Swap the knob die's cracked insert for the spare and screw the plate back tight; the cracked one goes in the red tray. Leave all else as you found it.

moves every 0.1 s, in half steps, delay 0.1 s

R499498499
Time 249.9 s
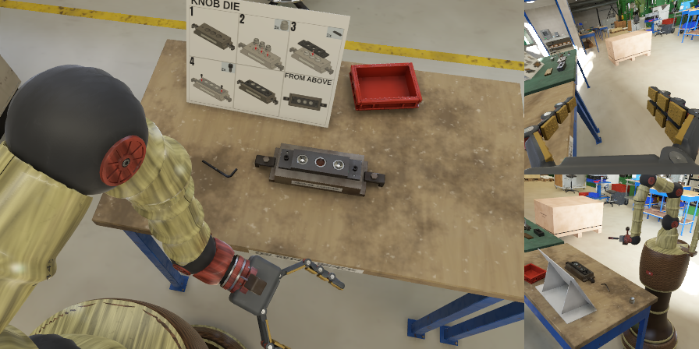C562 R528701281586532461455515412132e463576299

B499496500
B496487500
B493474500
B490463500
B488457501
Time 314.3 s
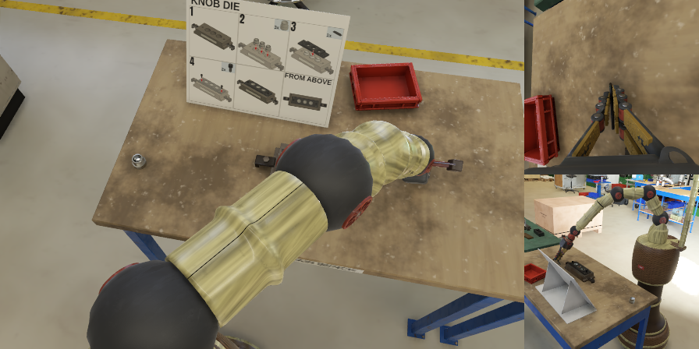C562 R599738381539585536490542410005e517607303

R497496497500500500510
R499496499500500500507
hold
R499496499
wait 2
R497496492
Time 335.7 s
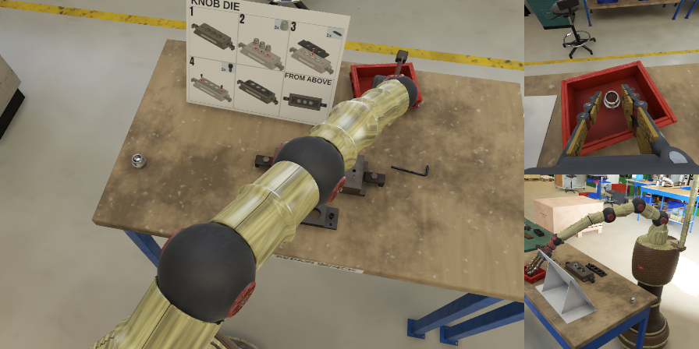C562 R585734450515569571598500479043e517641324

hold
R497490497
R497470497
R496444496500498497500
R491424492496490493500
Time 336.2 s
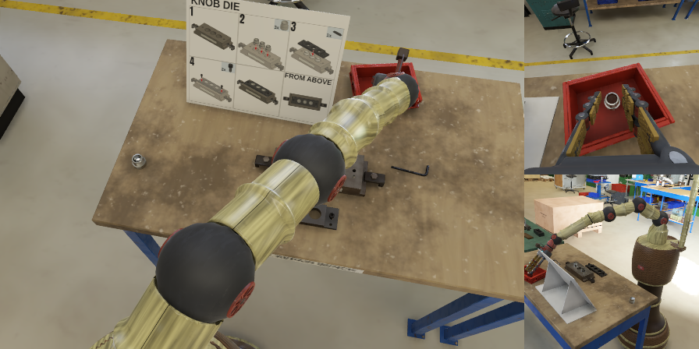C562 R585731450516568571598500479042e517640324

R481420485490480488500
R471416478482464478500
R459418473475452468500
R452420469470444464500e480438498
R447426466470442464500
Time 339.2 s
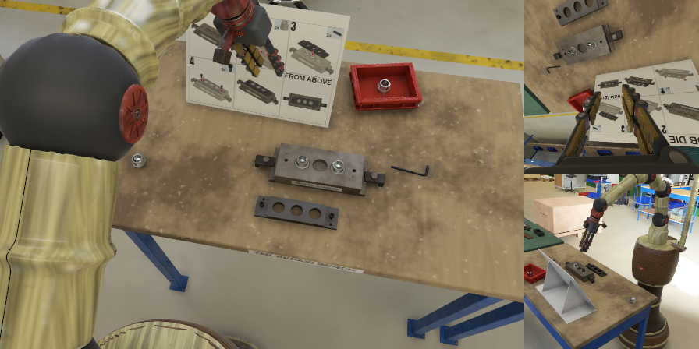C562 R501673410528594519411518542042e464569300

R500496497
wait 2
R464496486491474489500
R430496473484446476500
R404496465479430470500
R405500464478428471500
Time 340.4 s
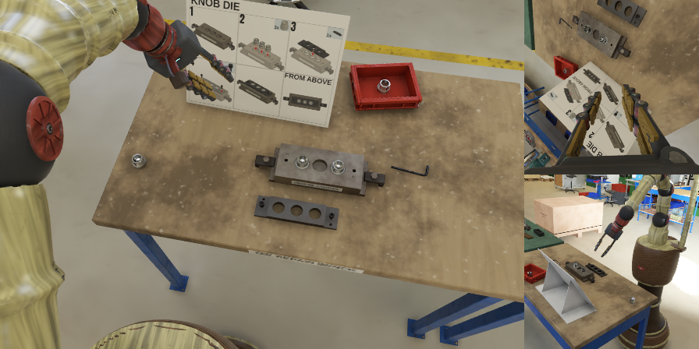C562 R471675400542587526421549463042e450564290

R414524472481432471500
R416530473481432471500
R416532476481432471500
R420538477482434469500
R424542479482434469500
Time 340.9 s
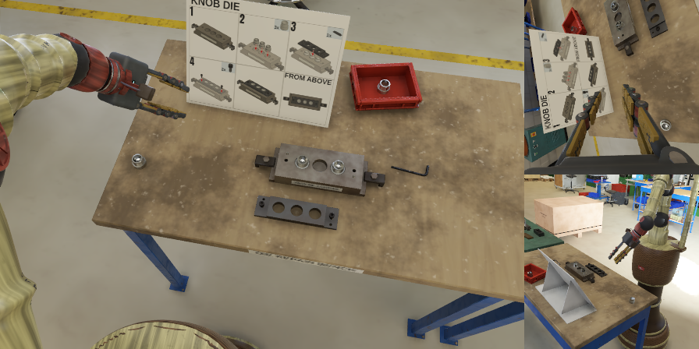C562 R449682393546580538472554420042e441564286

R427546481483434468500
R430550481485434469500
R432556485485434469500
R437560485485434469500
R443564491488434469500
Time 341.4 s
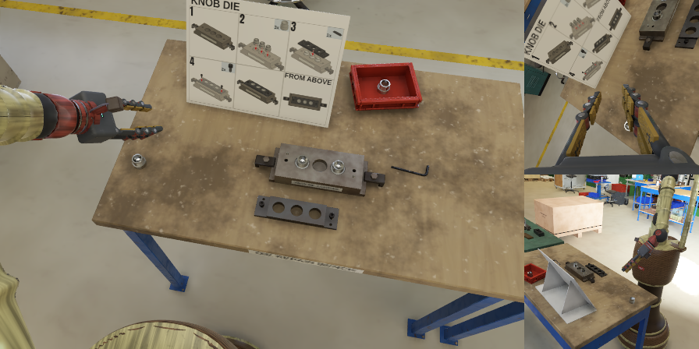C562 R430694389542574553535540415042e432569287

R450566492489436471500
R457566496491440472500
R465562497492444473500
R470560500493448475500
R479556499495452479500
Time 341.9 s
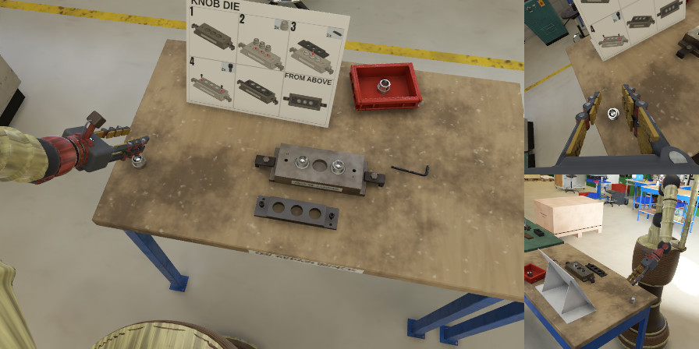C562 R417711388530570565582516445042e426578291

R483550501495458482500
R487540502498466485500
R492522500498480490500
R499506499500492497500
hold
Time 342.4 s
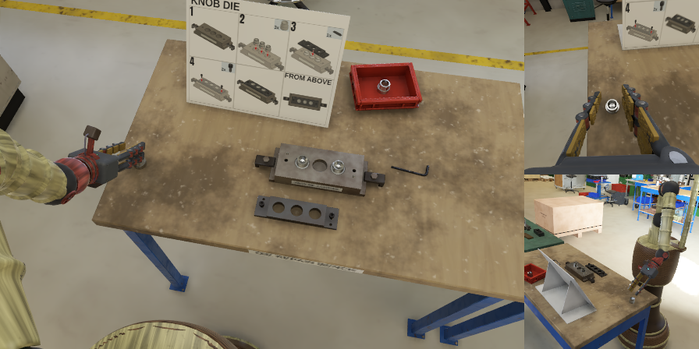C562 R412724388519568570597499474042e425586294

hold
hold
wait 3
R503498500
hold
hold
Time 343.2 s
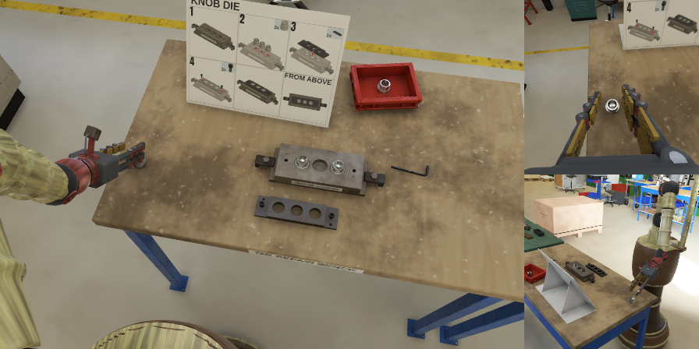C562 R412724389519568571597500475042e425586294

R503496497
hold
hold
R501514499
R501532499
R501542496
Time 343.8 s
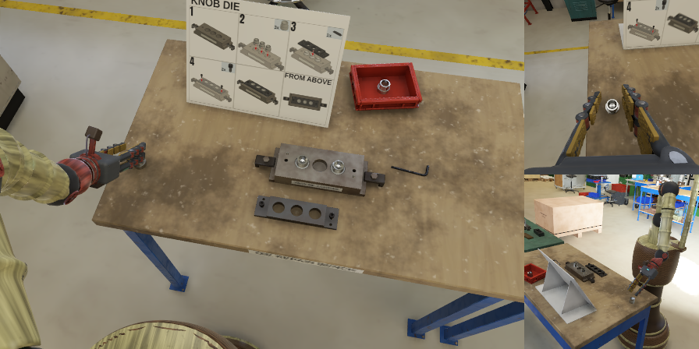C562 R413726389519568570597500474042e425587294

R500532497
R501526496
R503518497
R501510499
R501502499
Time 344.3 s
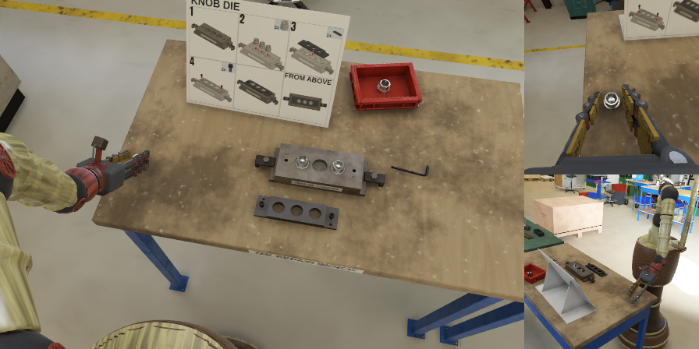C562 R413734389519568571597500474042e423594298

hold
R503496497500500500460
R503496497500500500460
R501496499500500500460
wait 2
R503496497500500500461
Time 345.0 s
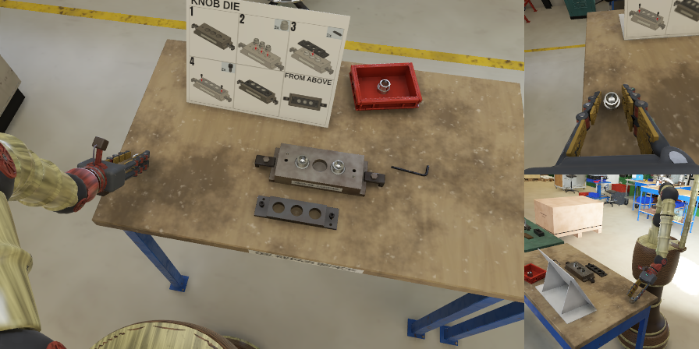C562 R413734389519568571597500474039e423594298

hold
hold
hold
hold
hold
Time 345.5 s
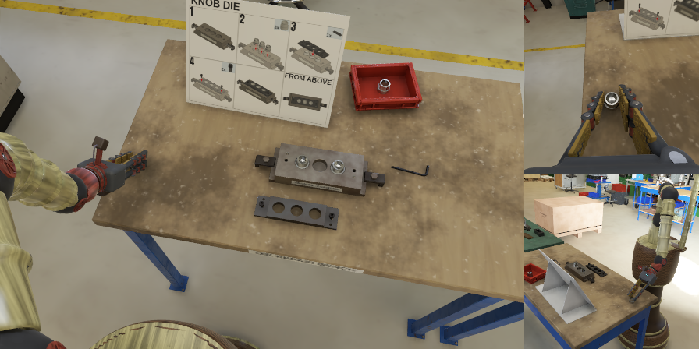C562 R413734389519568570597500474029e423594298

hold
R504480498
R511462497501504501500
R534446496501512501500
R561444494500522500500
R589448496500528500500
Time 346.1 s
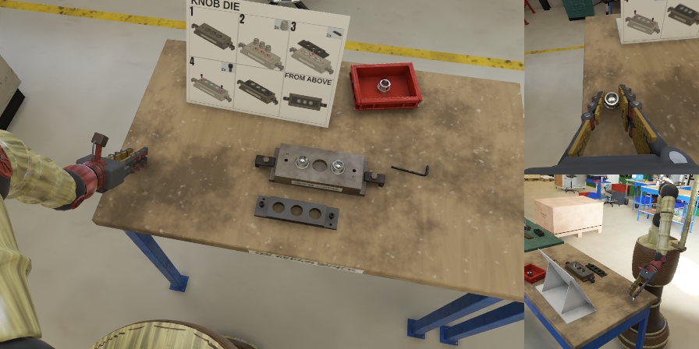C562 R415729388521568570596500471029e425590296

R607452496501534499500
R619462493501536499500
R620466492500536497500
R621472490499536499500
R623478492500538500500
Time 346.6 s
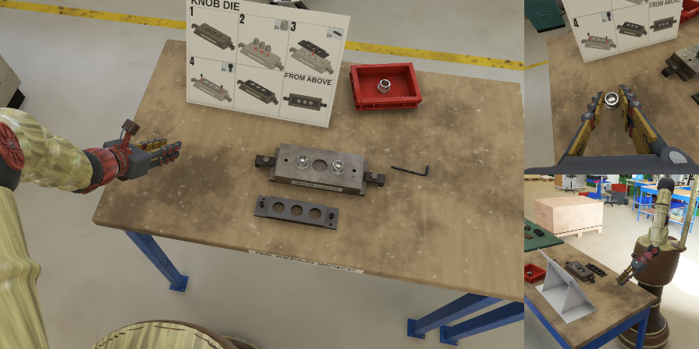C562 R441719388538568562585500447029e433581295

R624484490501538499500
R624486490501536499500
R623486492500536497500
R623490492500536497500
R623494492501536499500
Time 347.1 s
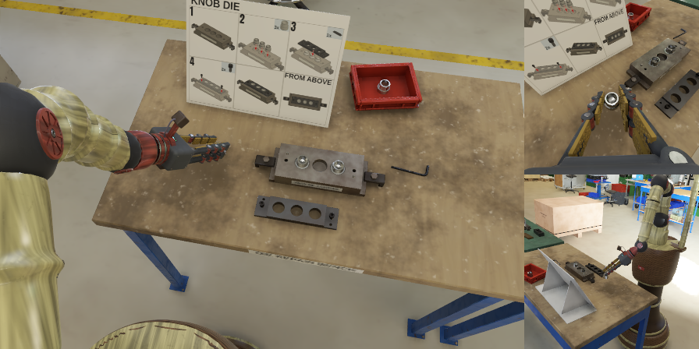C562 R471715386555569547565500424029e443579299

R624496490501536499500
R624498490500536500500
R621502490500536500500
R619506490501534499500
R616508490500534497500
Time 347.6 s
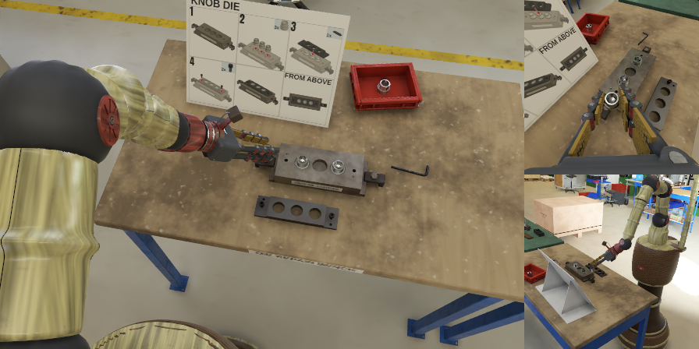C562 R502715385567569528539500408029e455581306

R602510491500530497500
R585512491501526499500
R563512494501518499500
R549512494501514499500
R539510496501512499500
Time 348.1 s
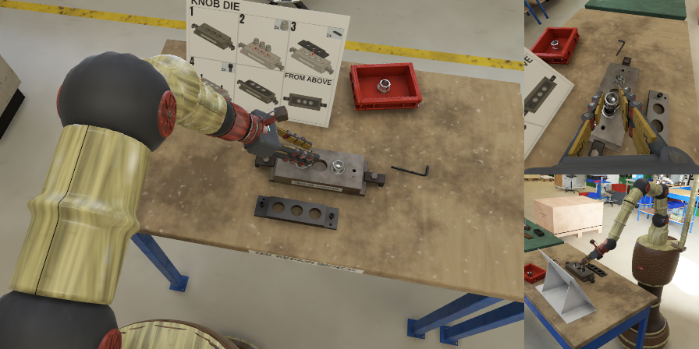C562 R525719383572569511516500401029e466587314

R531510496500510500500
R518504498500506500500
hold
hold
hold
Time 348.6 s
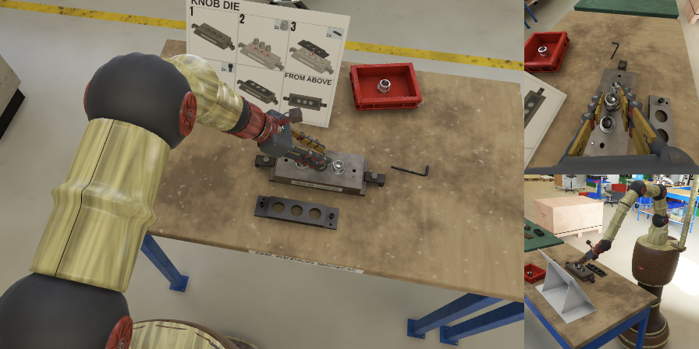C562 R532721383573568506509500400029e469590316

hold
hold
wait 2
R497498497
hold
hold
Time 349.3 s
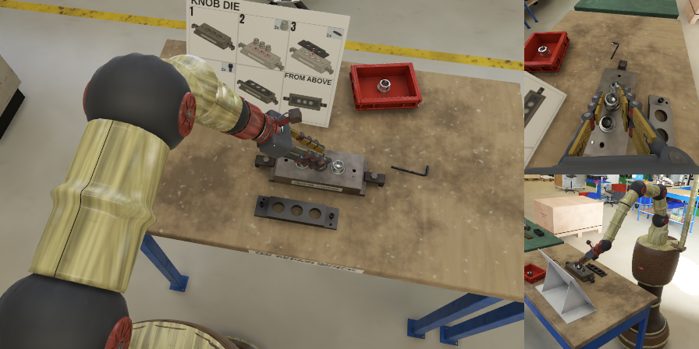C562 R532721383573568507509500400029e469590316

hold
R501502499
R504510498
R504514498
R501512499
R499510499
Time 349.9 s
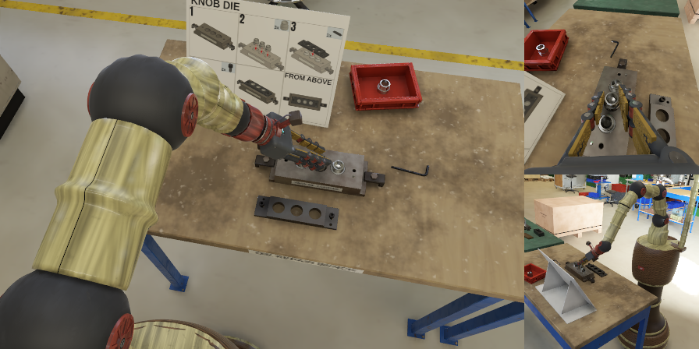C562 R532724383573568506509500400029e470592318

R500512497
R500512497
R500512497
R499506499
hold
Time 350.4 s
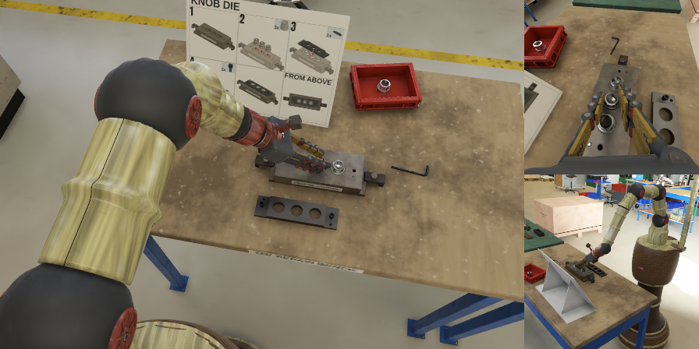C562 R532728383573568506509500400029e470595319

hold
R500500497
hold
R500500497500500500513
hold
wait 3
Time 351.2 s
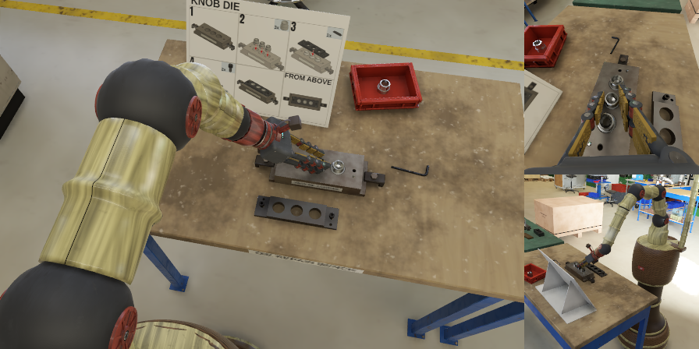C562 R532728383573568506509500400030e470595319

hold
hold
hold
R500488497
R500472497
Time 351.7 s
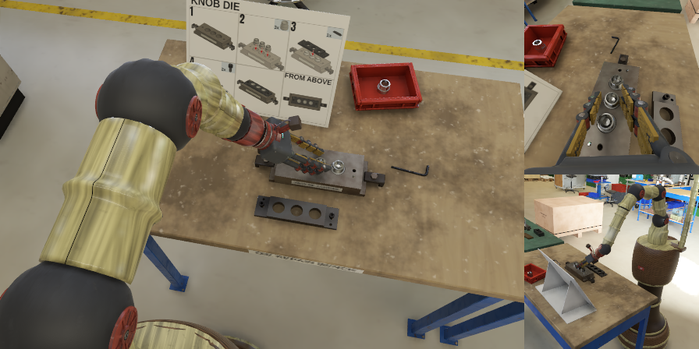C562 R532728383573568506509500400042e470595319

R500460497501500501532
R500464494500500503500
R495476487500504508500
R489484479501506517500
R485490467501508525500
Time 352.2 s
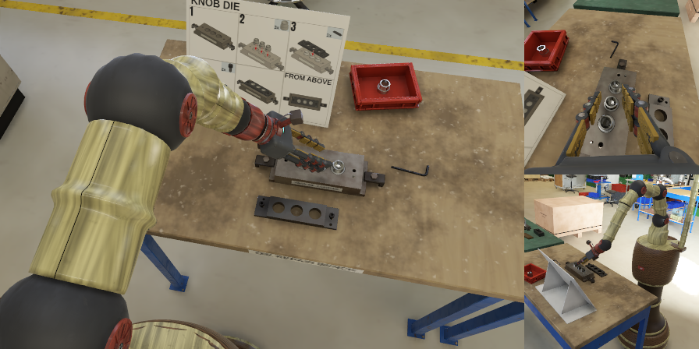C562 R532722382571570506508500400042e470589316

R482490458503510532500
R480496451501512537500
R478498450503512538500
R478502450501512537500
R477502451501512537500
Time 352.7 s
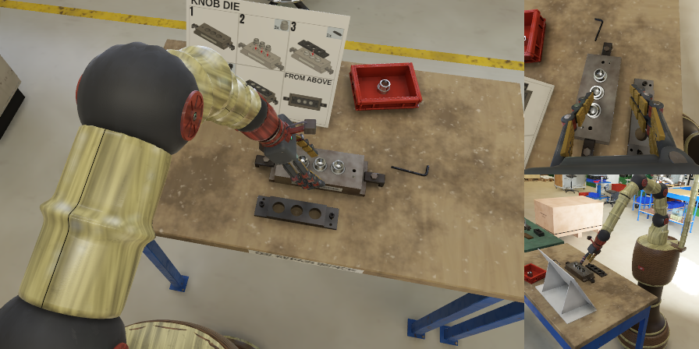C562 R527721372550586502500503400074e474579308

R476504453501512540500
R477508451501512540500
R479512453503512538500
R480518454501512537500
R482520461501510534500
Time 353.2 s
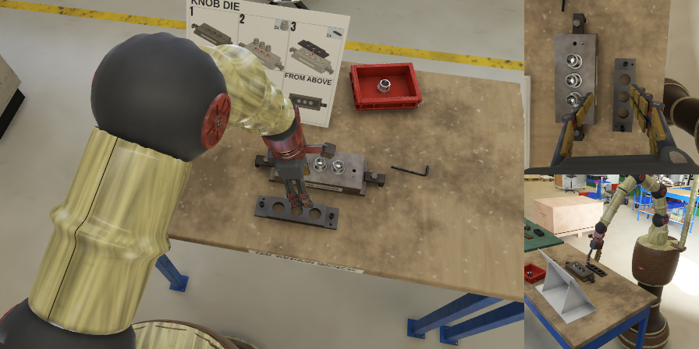C562 R522723360521598500489502401074e481571303

R485520472501508528500
R491512483502506521500
R494506492
hold
hold
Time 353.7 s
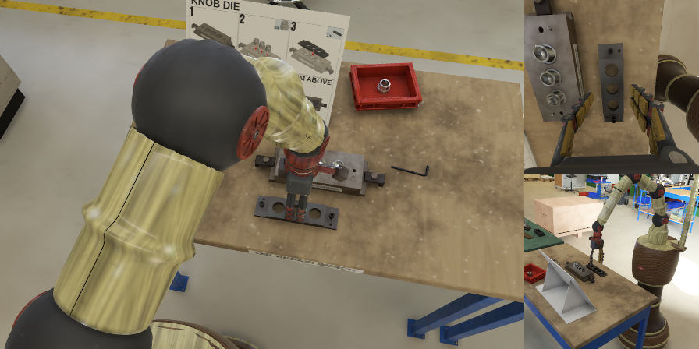C562 R519727354500600500482500402074e489572302

hold
hold
R501518496e512510522
R500538494
R500550494
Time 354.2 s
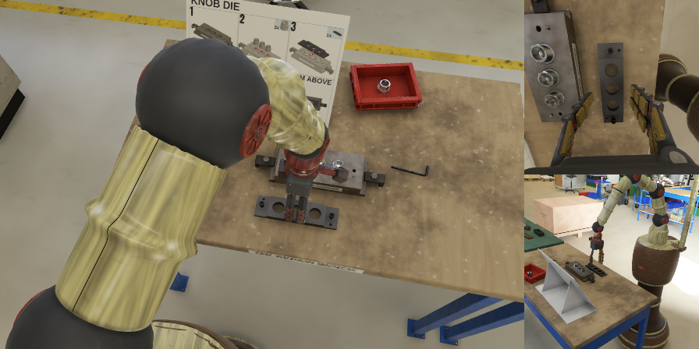C562 R519729354500600500482500402074e489573303

R498546496
R500534497
R500524497
R500514497
hold
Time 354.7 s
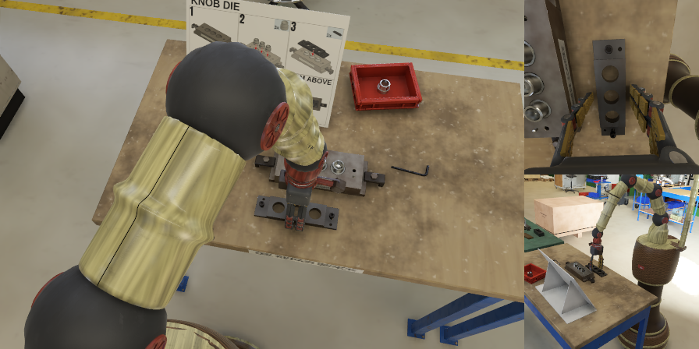C562 R519740354500600500482500402074e493579309

hold
R497496497500500500460
R497496497500500500460
R499496499500500500460
hold
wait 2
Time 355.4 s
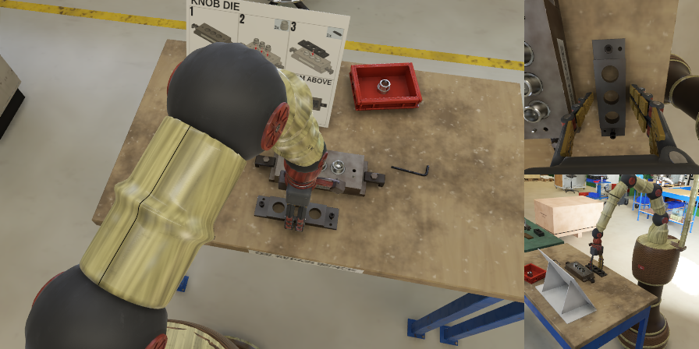C562 R519740354500600500482500402074e493580309

hold
R500498497500500500460
R500498497500500500460
R498498496500500500460
R498498496500500500490
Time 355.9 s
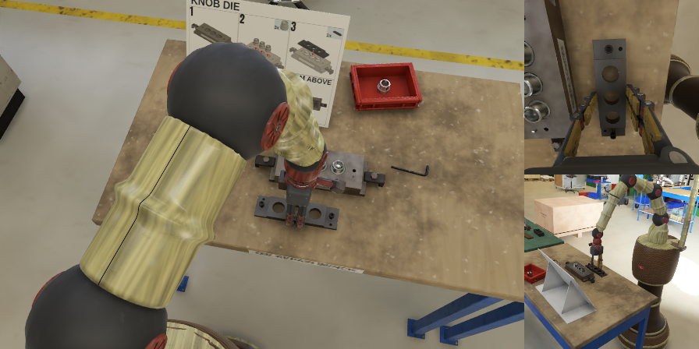C562 R519740354500600500482500402056e493580309

R498498496500500500490
R497498497500500500490
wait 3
R500498497
hold
hold
R499484499
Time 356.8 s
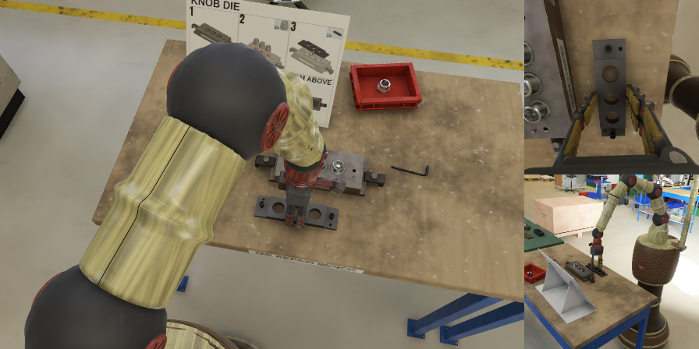C562 R519740354500600500482500402056e493580309

R500468500
R506450511
R512438522
R523430543
R535432565
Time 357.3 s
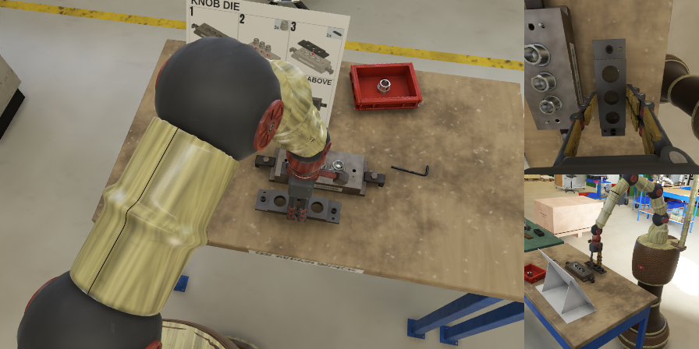C562 R520732356500600500482500402056e492576306

R544444582
R547462585
R544474582
R539484572501500499500
R527492553
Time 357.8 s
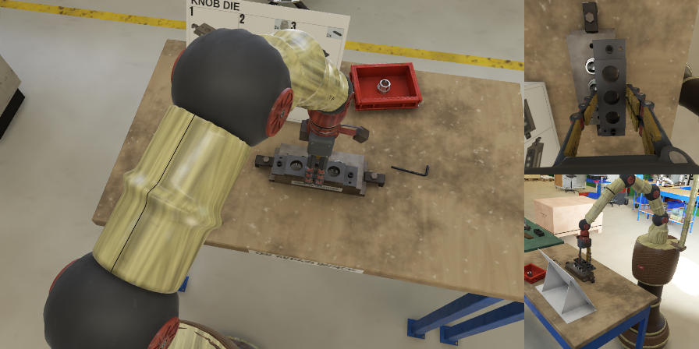C562 R531723376499600499482499402056e494578311

R518498533
R508496515
hold
hold
hold
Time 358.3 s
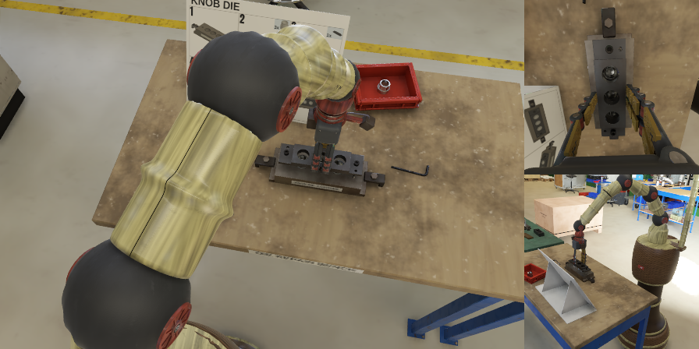C562 R534724383500600500482500402056e496583316

hold
hold
R499498499
R500506497
R500510497
R499508499
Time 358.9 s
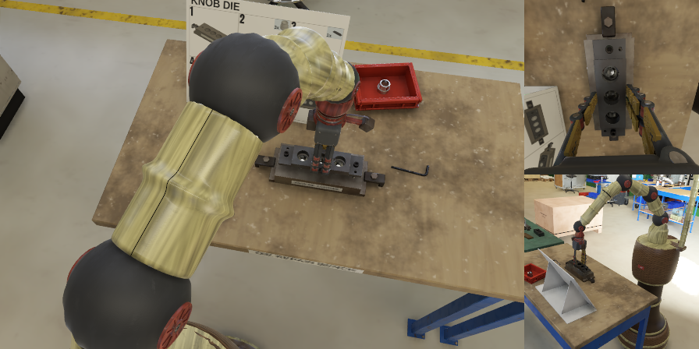C562 R534726383500600500482500402056e497584316

R499506499
R497510497
R499508499
R499506499
hold
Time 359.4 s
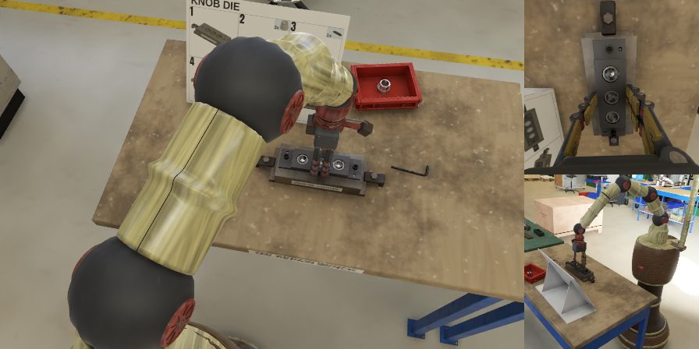C562 R534730383500600500482500402056e497586317

hold
R500502497501500499512
hold
hold
hold
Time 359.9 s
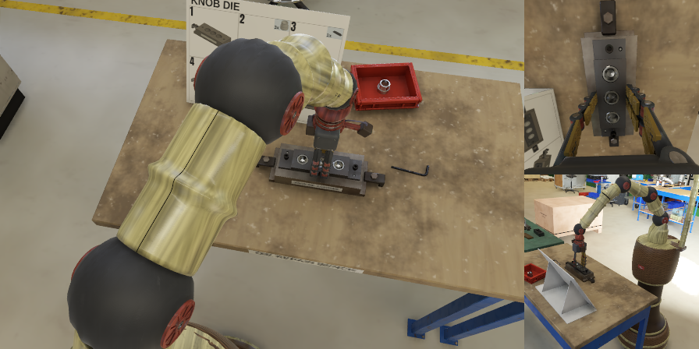C562 R534730383500600500482500402056e498587318

hold
hold
hold
R496500496
R497494497
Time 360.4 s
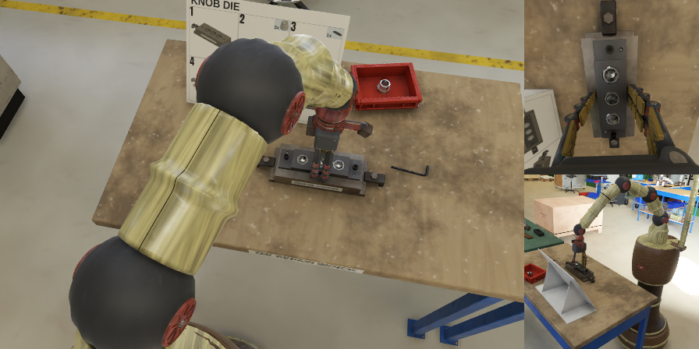C562 R535730383500600500482500402068e498587318

R497476497
R504458498500500500460
R524448498500502500460
R549452497500502500460
R581460496500504500500
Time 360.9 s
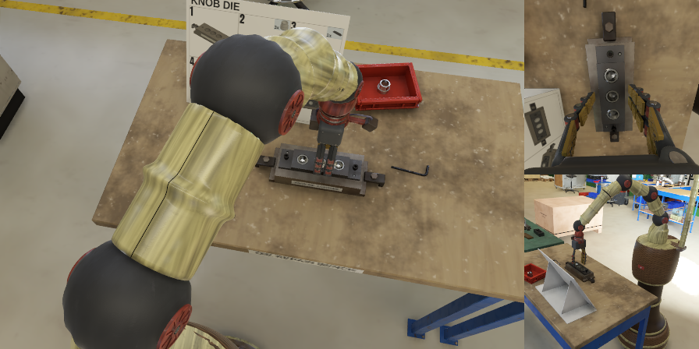C562 R537723383501600500481501402068e497584316

R603468495499506501460
R614480495499506501460
R617488497500506500500
R616498496501506499500
R616504496501506499500
